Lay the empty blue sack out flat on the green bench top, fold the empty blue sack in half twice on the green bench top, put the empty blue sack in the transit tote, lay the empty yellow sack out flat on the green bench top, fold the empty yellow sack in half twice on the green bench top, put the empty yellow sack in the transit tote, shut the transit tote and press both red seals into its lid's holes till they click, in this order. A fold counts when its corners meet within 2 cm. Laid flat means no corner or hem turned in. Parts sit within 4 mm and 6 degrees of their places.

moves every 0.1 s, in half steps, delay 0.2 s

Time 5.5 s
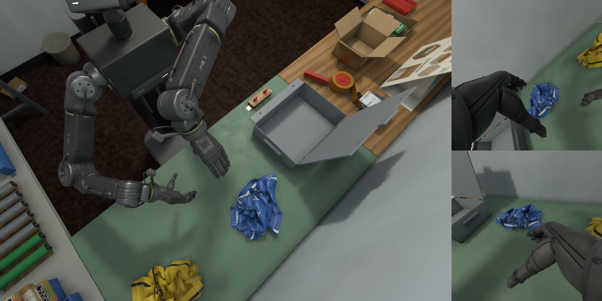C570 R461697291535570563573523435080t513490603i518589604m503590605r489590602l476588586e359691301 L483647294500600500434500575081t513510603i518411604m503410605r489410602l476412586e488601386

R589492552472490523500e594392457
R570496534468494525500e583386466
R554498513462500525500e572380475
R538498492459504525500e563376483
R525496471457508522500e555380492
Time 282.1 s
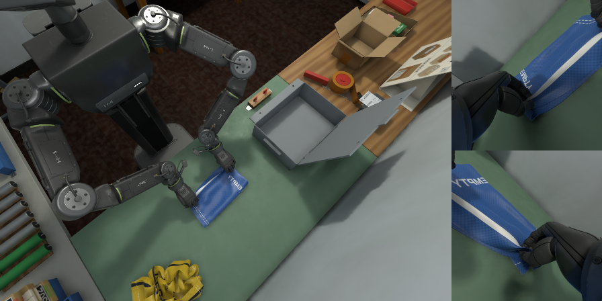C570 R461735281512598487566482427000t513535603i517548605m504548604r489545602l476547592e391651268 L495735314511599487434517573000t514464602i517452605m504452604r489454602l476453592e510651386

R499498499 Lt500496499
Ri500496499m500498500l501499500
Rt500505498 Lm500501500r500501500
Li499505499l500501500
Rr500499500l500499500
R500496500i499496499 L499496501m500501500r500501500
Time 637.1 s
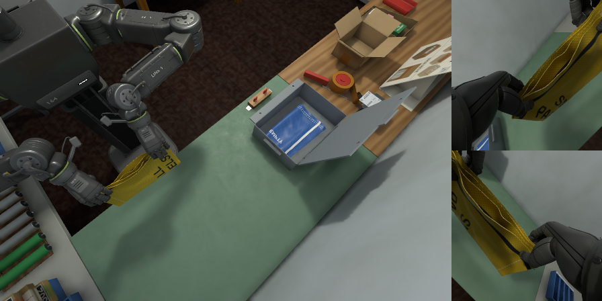C570 R404663278500600500578500437003t513535602i518551604m503551604r490548602l477550592e316626262 L440663309500600500448500585003t514464602i517450604m504449604r490447602l476451592e466624394

hold
hold
hold
hold
hold
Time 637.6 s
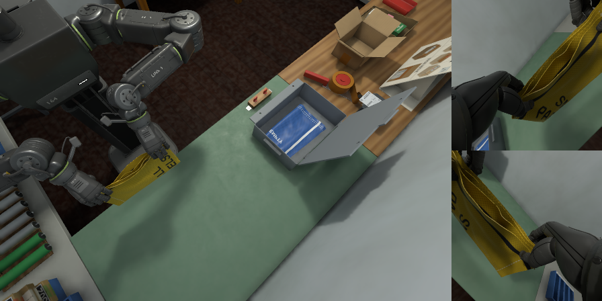C570 R404663278500600500578500437003t513535602i518551604m503551604r490548602l477550592e316626262 L440663309500600500448500585003t514464602i517450604m504449604r490447602l476451592e466624394

hold
hold
hold
hold
hold
hold
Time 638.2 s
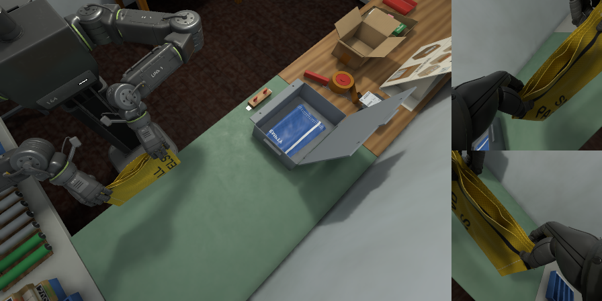C570 R404663278500600500578500437003t513535602i518551604m503551604r490548602l477550592e316626262 L440663309500600500448500585003t514464602i517450604m504449604r490447602l476451592e466624394

hold
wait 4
B501503500
B501509500
R500498503 B502516500
B504522500
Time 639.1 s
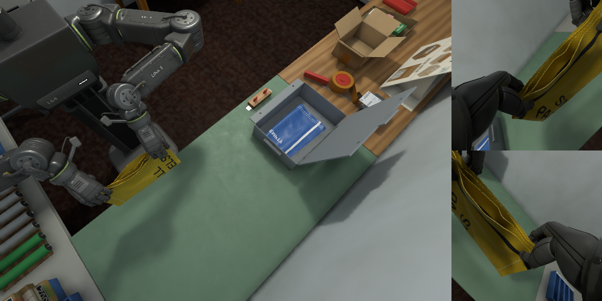C570 R405663278500600500578500437003t513535602i518551604m503551604r490548602l477550592e316626262 L440663309500600500448500585003t514464602i517450604m504449604r490447602l476451592e467624395

B505529500
B506535500
B506541500
B508547501
B508552501
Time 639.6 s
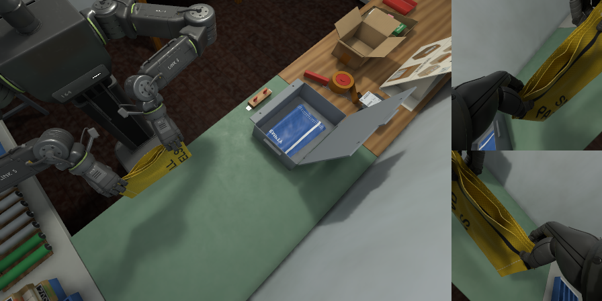C570 R417663285500600500578500437003t513535602i518551604m503551604r490548602l477550592e327626269 L452663316500600500448500585003t514464602i517450604m504449604r490447602l476451592e477624401

B509556501
B510560500
B511564500
B511568500
B511570501
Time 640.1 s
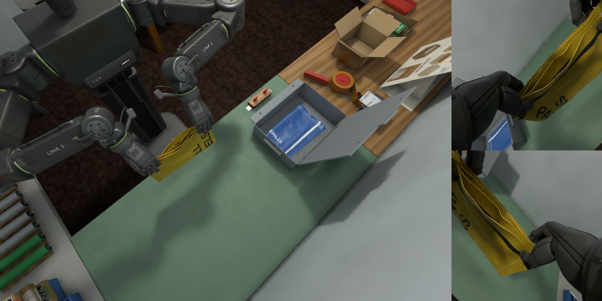C570 R441663301500600500578500438003t513535602i518551604m503551604r490548602l477550592e350626284 L476663332500600500448500585003t514464602i517450604m504449604r490447602l476451592e500624416

B511572501
B512573501
B512574500
B512574500
B512574500
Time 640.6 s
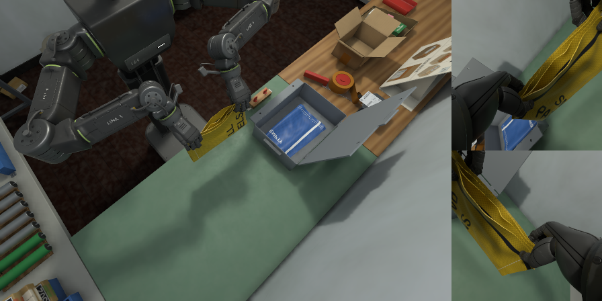C570 R473663321500600500578500438003t513535602i518551604m503551604r490548602l477550592e381626303 L508663352500600500448500585003t514464602i517450604m504449604r490447602l476451592e531624436

B512573501
B511571501
B511568501
B511565500
B510562500
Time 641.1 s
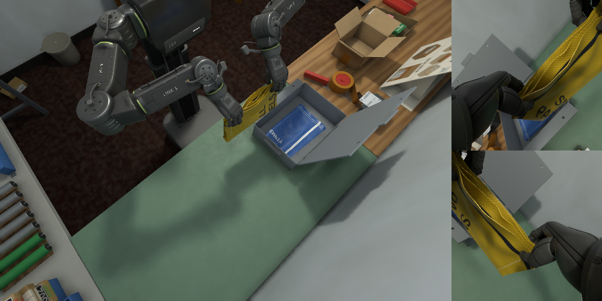C570 R502663339500600500578500438003t513535602i518551604m503551604r490548602l477550592e413626323 L537663371500600500448500585003t514464602i517450604m504449604r490447602l476451592e563624456

B509558500
B509554501
B508549501
B507543500
B506537500
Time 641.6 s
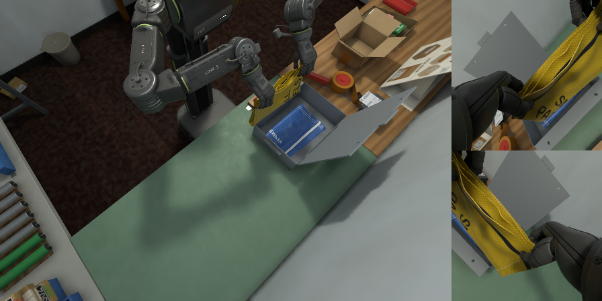C570 R531663358500600500579500438003t513535602i518551604m503551604r490548602l477550592e440626340 L566663389500600500447500585003t514464602i517450604m504449604r490447602l476451592e590624474

B505531500
B504525500
B503518500
B502511500
hold
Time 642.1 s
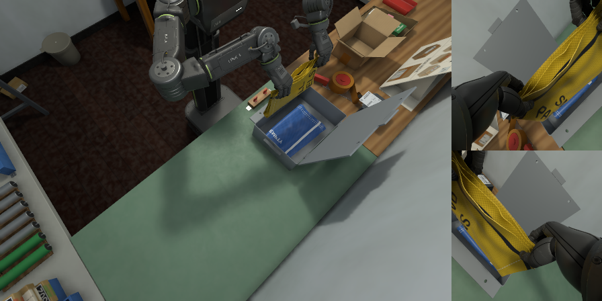C570 R545663367500600500579500438003t513535602i518551604m503551604r490548602l477550592e456626350 L580663398500600500448500585003t514464602i517450604m504449604r490447602l476451592e605624484

hold
hold
hold
hold
hold
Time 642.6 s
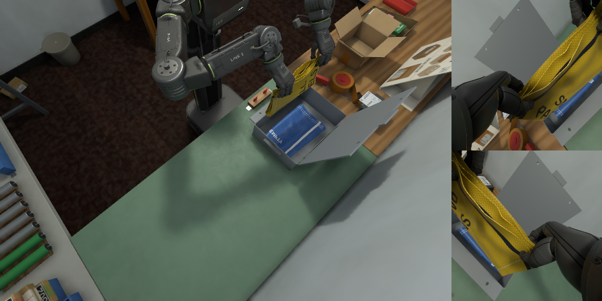C570 R546663368500600500578500438003t513535602i518551604m503551604r490548602l477550592e458626352 L581663399500600500448500585003t514464602i517450604m504449604r490447602l476451592e608624485

hold
hold
hold
hold
hold
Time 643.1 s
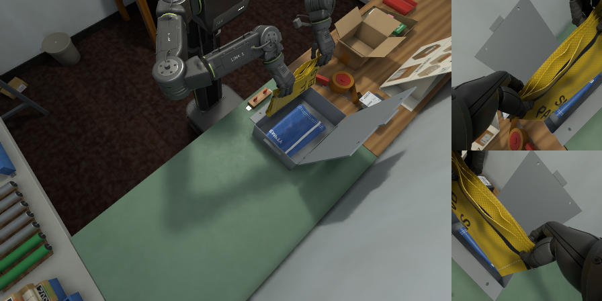C570 R547663368500600500579500438003t513535602i518551604m503551604r490548602l477550592e458626352 L582663399500600500447500585003t514464602i517450604m504449604r490447602l476451592e608624485

R497538489e492498500 L498538490e498494490
R494578477e484496499 L498578479e497504480
R492610473e484512499 L497608475e495524470
R494618477e493514499 L498618479e497544475
R497616486 L498618487
R500612492e509556503 L503614494
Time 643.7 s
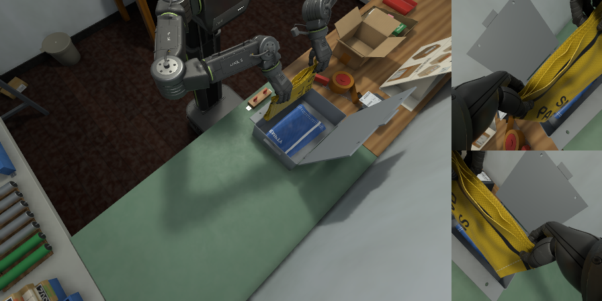C570 R546672365500600500578500438003t513535602i518551604m503551604r490548602l477550592e456626352 L581672397500600500447500585003t514464602i517450604m504449604r490447602l476451592e607625483

R511604486501500501500e513570504 L512604487500500500500
R524594476 L525594474501500501500
R535586461503500503500 L536588463503500503500
R542580454504500504500 L544580454506500503500
R546576450506500506500 L547578451506500503500
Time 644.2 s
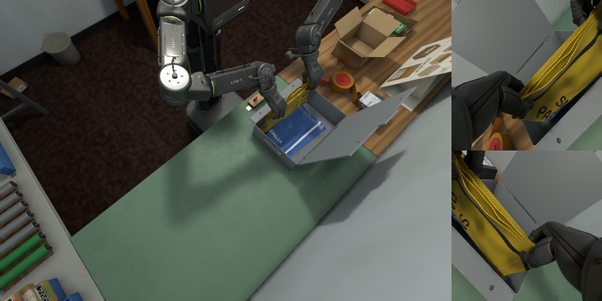C570 R547694361499600500579501438003t513535602i518551604m503551604r490548602l477550592e458636352 L583694393500600501448499585003t514464602i517450604m504449604r490447602l476451592e606635479

R547574451504500507500 L547574451507500504500
R547570451506500508500 L547572451509500506500e475528448
R547570451507500510500 L547570451510500507500
R546564450509502511500 L546566450511500508500
R544562451512502514500 L544564451514500508500
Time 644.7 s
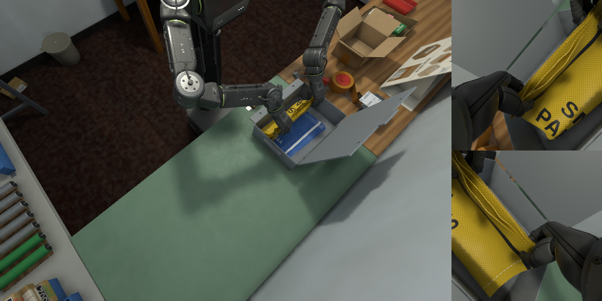C570 R555709353495600504579506438003t513535602i518551604m503551604r490548602l477550592e467643354 L591708384497600505448494585003t514464602i517450604m504449604r490447602l476451592e603642471

R543558455513502515500 L543560453516500510500
R542556457512500517500 L540558455517498511500
R536552463510500515500 L536552463516498510500
R529544470509500514500 L528546471514500508500
R519530483 L517530483509500506500
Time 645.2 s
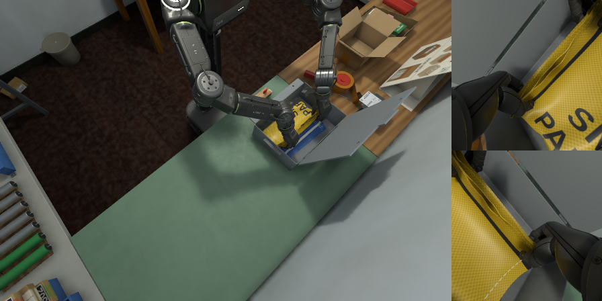C570 R564723342485598513577520439003t513535602i518551604m503551604r490548602l477550592e482649360 L600723374490598517449480584003t514464602i517450604m504449604r490447602l476451592e594649457

L507516493
hold
R500498503500500500500
hold
hold
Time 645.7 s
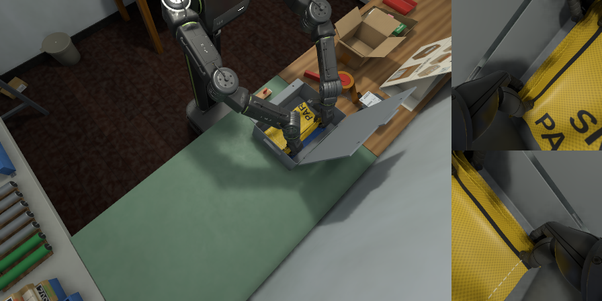C570 R568729338478596517575527440003t513535602i518551604m503551604r490548602l477550592e493654367 L604729370486596524450472582003t514464602i517450604m504449604r490447602l476451592e585653448

hold
hold
hold
R497496506 L497496506
hold
hold
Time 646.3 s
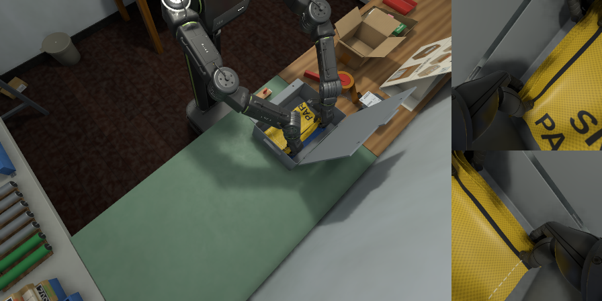C570 R568729338478596517575528440003t513535602i518551604m503551604r490548602l477550592e493654368 L604729369486596523450473582003t514464602i517450604m504449604r490447602l476451592e584654448

hold
hold
hold
R499498501496500493500t500502500i499499500m501500500r500501500l500501500 L501496501496500496500t500498499i500502499l500498500
R500496500491500489500t500493501i500504500m500505500r499507500l499507500 L503496500489500492500t499507501i500496500m500496501r500496500l500493500
R500496497488500483500t499484502i500510501m500510501r500513500l499512500 L503496500483500489500t499516502i500490501m500491501r500492500l500488500
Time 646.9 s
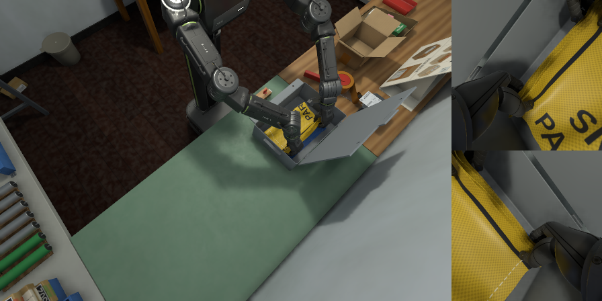C570 R568729338478596517575528440003t513535602i518551604m503551604r490548602l477550592e493654367 L604729370486596523450473582003t514464602i517450604m504449604r490447602l476451592e585653448

R500496497487500482500t499481502i500511501m499511501r500510500l500510500e479494485 L503498500481500488500t499519502i500488501m500489501r500491500
R503498497486500480500r500509500l500509500 L503498500479500488500l500491500
R503498497486500480500 L501498499479500488500l501494500
R504500496484500479500m500501500l500503500 L506498497477500486500e514498517
R504500493483500478500 L506500494476500485500
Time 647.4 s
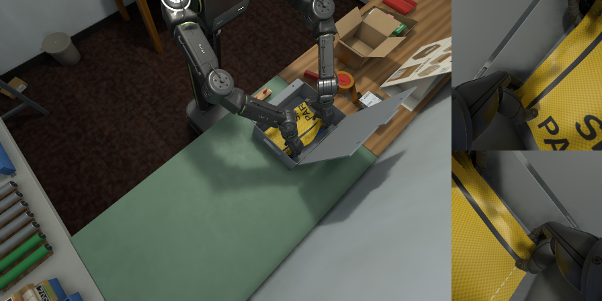C570 R569729337489599509578514439032t512517604i518562606m503562605r490561602l477563592e488653364 L605729369493599512448486584032t513483604i517438605m504438605r490438602l476438592e589653452

R508500489480500475500 L510500490473500482500
R511494488480500472500 L511496488471500484500
R510464490485500478500 L508466491477500486500
R504428496491500486500 L504428496
R496390504496500496500e474444469 L497388503494500497500
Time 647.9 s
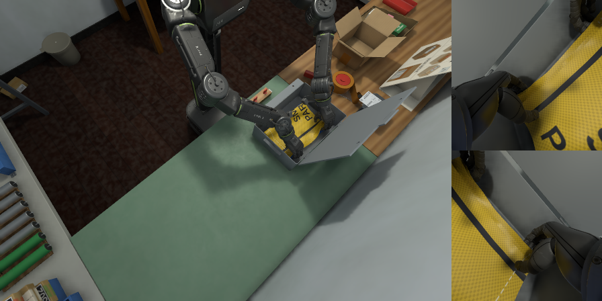C570 R572729334505600496578493438034t512516605i517562606m503563605r489563602l477564592e484654363 L607729366504600495447506585035t513484604i517437605m504437605r490437602l477435592e591653456

R486368514501500501500e470424465 L488368513503500503500e539422526
R471364533506500508500 L471364533509502506500e540414533
R454370550509500511500 L454370550511502508500e539416543
R440378565510498513500 L439378566514502508500e535424550
R435390570510498513500 L435390570514500508500e528432546
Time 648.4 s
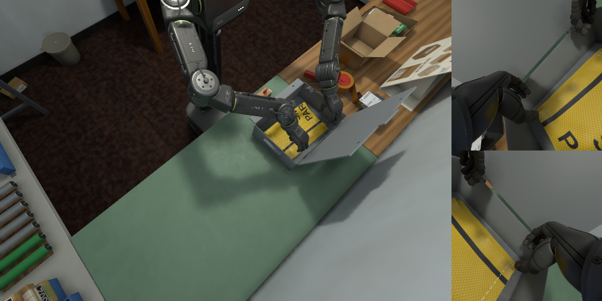C570 R570707336507600494578491438034t512516605i517562606m503563605r489563602l477564592e477645357 L606707368505600493448509585035t513484604i517437605m504437605r490437602l477435592e598644462

R450422555509498511500 L450422555513500507500
R468456533 L471456533
hold
R496496504
hold
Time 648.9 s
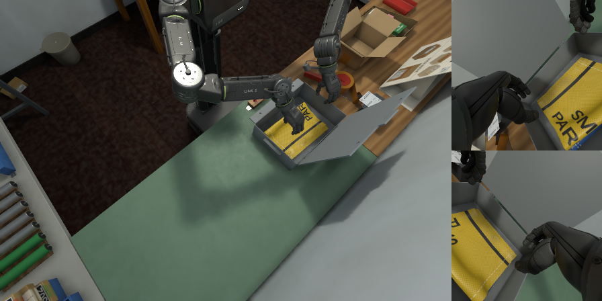C570 R561690347501600499579499438034t512516605i517562606m503563605r489563602l477564592e468633353 L596690378501600499447501585035t513484604i517437605m504437605r490437602l477435592e604632470

hold
R512530481503506503500t500502500i500498500m500499500r500497500l500497500 L518530484503494503500t500495500i500505500m500505500r500504500l500504500
R528564457504512507500t501507499i500496499m500498499 L540564467506490506500i500502500m500501500l500505500
R540596438507516510500t500503500i500497500m500498500l500499500 L559596451510484507500t500498500m500502500r500501500l500501500
R544610431507518510500t500503500i500498500l500499500 L564608445510484507500t500499500i500501500m500501500r500501500l500502500
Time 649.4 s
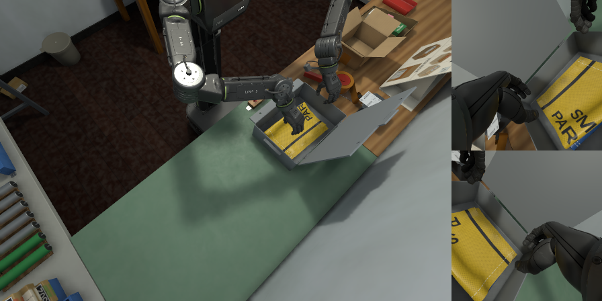C570 R561692345500600501578501437033t512516605i517561606m503562605r489562602l477563592e468633353 L598692377500600501446499584031t513482604i517439605m504439605r490439602l477437592e604631470

R537620444506514506500t500506499i500497500m500498500 L553618454507486504500t500495499i500504499m500503499
R528624460t500501500i500499500m500499500 L538622467503492503500t500499500i500501500m499500500e445570433
R518622476500504500500t500499500i500501500m500499500 L524622478t500495500i500502500m500501500
R511616486m500499500 L515616487t500502501i500500501
R507594493 L508594491t500497500i500501500
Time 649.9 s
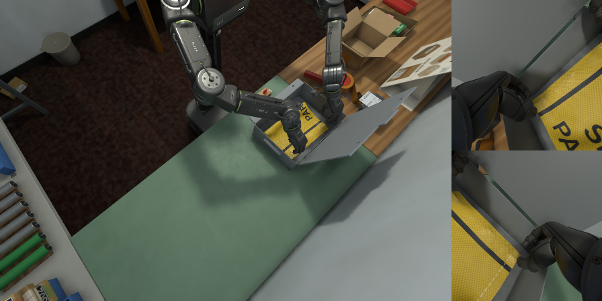C570 R569714334495600506572508431023t513523604i517558605m503560605r489560602l477562592e481644359 L608714368494600507440491579024t513478604i517442605m503441605r490441602l477440592e595643457

R503572497 L503572497t500502500i500499500m500501500
R500552500e526528525 L500552500
R499540501 L497540503i500499500
R497526503 L499526504
R497514503 L497514503
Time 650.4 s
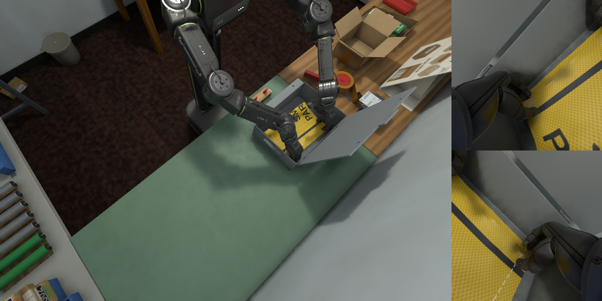C570 R570731332495600506571508430026t512520604i517559605m503559605r489560602l477562592e489655365 L610731366495600507440491579024t513479604i517442605m504442605r490441602l477440592e586654451

hold
R497506503t500499500
hold
Lm500499501
R499506501t500504500i500496500m500496500r500494500l500495500 Lt500495500i500504500m500504501r500504500l500504500
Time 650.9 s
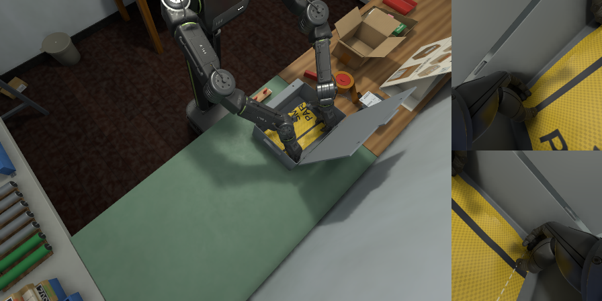C570 R571733332496600505571507430026t512520604i517559605m503558605r489560602l477562592e490656367 L610733366495600506439492579024t513479604i517442605m504443605r490441602l477440592e584656450

R500506500501500504500 L500504500503500503500
R501506499503500506500i500496500r500494500l500495500 L503504497506500503500i500504500m500504500r500504500l500505500
R503506497t500504500i500496500m500496501r500496500l500496500 L504504496507500504500t500499500i501500500m500499500r500505500l500505500
R503504497506500506500t500504500i500496500 L503504497t501489497i500505499m500502500r500506500l500505500
R503504497506500506500t500505500 L501504499504500504500t502478492i500510497m500505499
R503506497t501506499m500499500r500496500l500495500 Lt503471487i499513495m500506498l500502500
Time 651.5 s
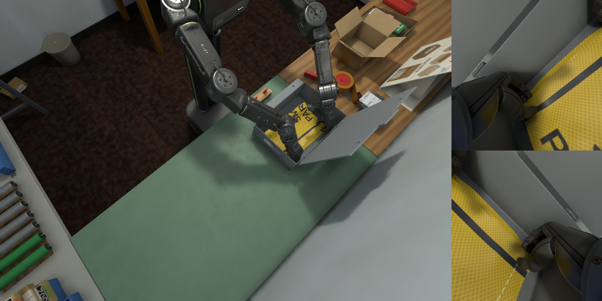C570 R571733331494600506571509430018t512522605i517554605m503553605r489553602l477555592e492656368 L610733365494599508440490579016t513476605i518447605m504448604r490447602l477446592e582657447

Rt502517495i500493498m500496499r500495500l500495500 Lt502480490m500505498r500502500l500502500
Rt503525490i500489496m500494498r500495500l500495500 L497500503t501493497i500506498m500502500r500503500l500503500
Rt502520493i500492498m500496499 Lt500516507i501495503m500494504r500497500l500497500
Rt501512495i500494498m500497499r500498500l500498500 Lm500493504
Rt500507497i499496499m500498499l500498500 Li500494502m500493503
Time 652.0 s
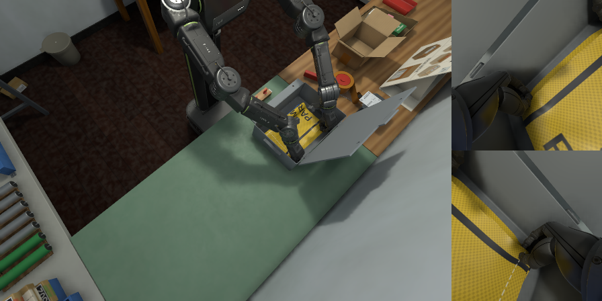C570 R572733331492599508571512431003t513533603i518548604m503549604r489547603l477549592e495657370 L611734365493599510440488579000t513457598i517452603m504453603r490452602l477451592e579658445

Rt500504499i499497500m500498500r500498500 Lt500509502m499493502
Rt500502500i500499500 Lt499507501i500496501m499493502
Rt500500501m500499500 Lm499492503
R499500501l500499500 L499500501t500505501
Ri500499500m500499500r500499500
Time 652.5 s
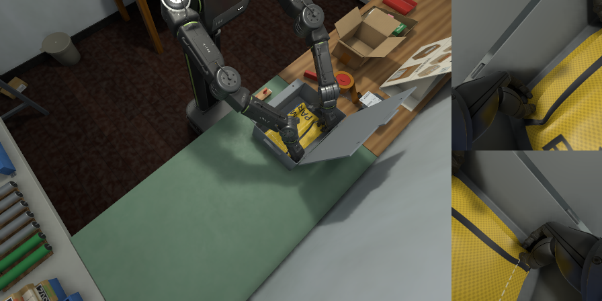C570 R572733331492599508571512431003t513532603i517548605m503549605r489545603l477547592e495657370 L611733365493599510440488579011t513473604i518448605m503450604r490448602l477446592e579657445

Lm500492503
Lt500501500
Rt500501500m500498500l500499500 Lm500491503
Li500499500
Rt499500500 Lt500499500m500490503
Rr500499500
Rt500499500l500499500
Ri500500501 Lt500499500m500490503
R497500503 L499498501t500501500i500498500m500487503r500498500l500498500
R497494503t499498501i500501500m501500500r500502500l500502500 L499492501
R497484503t499497501i500503500m501503500r500506500l499506500 L500482503i500498500m500487502
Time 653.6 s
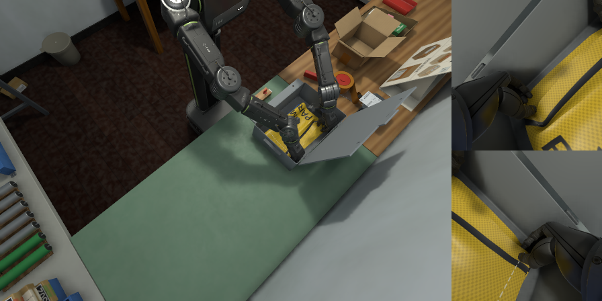C570 R572733330492599508571512431004t513531604i518548605m503548605r489543603l477544592e495657370 L611733365493599510439488579014t512475605i518447606m503450605r490448602l477446592e579657445

R497470503t499496501i500505500m500504500r500506500l500507500 L499468504m500489502
R497458503m500504500r500507499l500508500 L499456504m499493501
R497442503r500506500 L497440506i500501500m499498500
R497434503t500499500 L497432506m500500499
R497444503 L499442504m500503499
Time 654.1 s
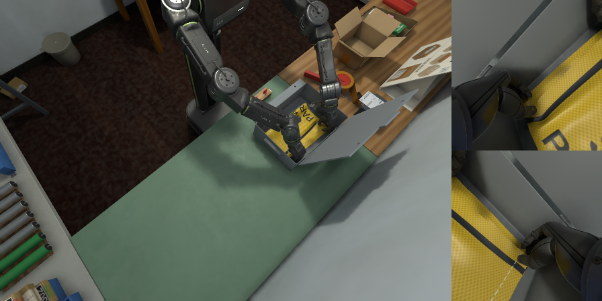C570 R572729330492599508571512431013t512527605i518552605m503552605r489550602l477552592e493655368 L611729364493599510440488579022t512475605i518445606m503438608r490446602l477444592e583655447

Lt500499500i500501500m500505499
Lm500507499
Lm500506499
hold
hold
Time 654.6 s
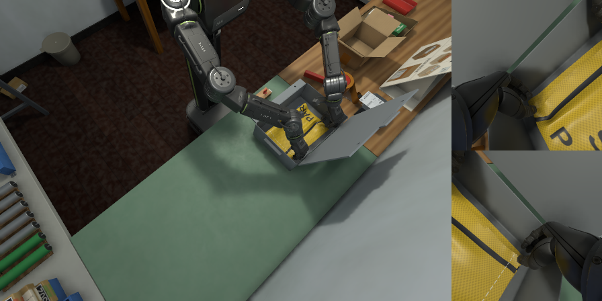C570 R572721330492599508571512431014t513526605i518553605m504553605r489553602l477554592e490650364 L611721365493599510440488579017t512475605i518446606m503443606r490446602l477444592e588650450

hold
hold
L497498503
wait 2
R479462524499498499500 L478462523499502499500
R461424546497496497500e434450453 L458424543497504497500e559448563
R450390563493492493500e411432442 L445388560491508494500e577428585
R448374572491488489500e411430451 L438374565489512492500e568424588
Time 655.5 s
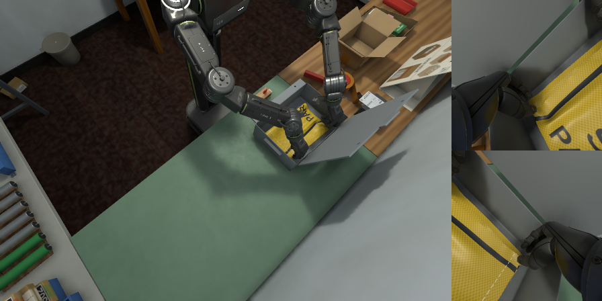C570 R571719332492599508571512431014t513526605i518553605m504553605r489553602l477554592e489650364 L610719366493599510440488579016t512475605i518446606m503446606r490446602l477444592e589650451

R450370572490486487500e417434462 L439368563486514492500e555430584
R455376567490484487500 L443376556487514490500e541436573
R467410549 L460410542491512494500
R481448529 L476448524
hold
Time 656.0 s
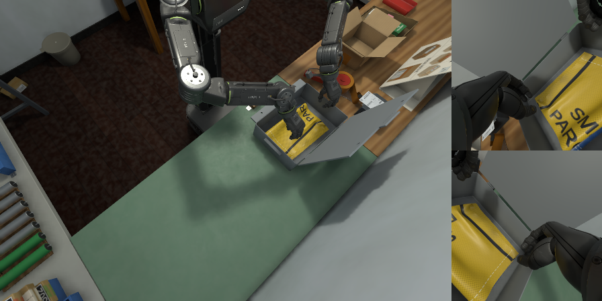C570 R562695344499600501577501436014t513526605i518553605m504553605r489553602l477554592e471636354 L599695377500600501446499584016t512475605i518446606m503446606r490446602l477444592e602635468

hold
L499496501500500500500
hold
hold
L497498503
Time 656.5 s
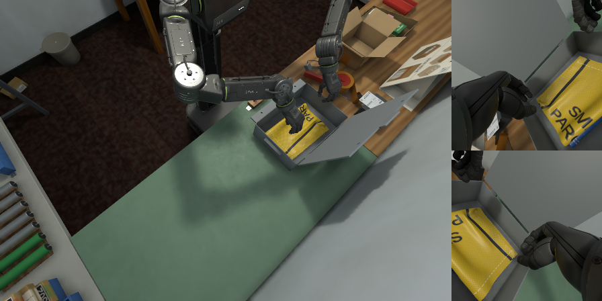C570 R561691346500600500578500438014t513526605i518553605m504553605r489553602l477554592e468633353 L597691378500600500448500585016t512475605i518446606m503446606r490446602l477444592e604632471

Lt500501500i500498500m500501499
Lt500509502i499490502m501507495r500504498l500501499
Lt500521501i498477501m501516480r501515487l503510495
Lt500530499i496470498m502516467r502521470l506522481
Lt500528497i496475496m501509465r502517462l505521469
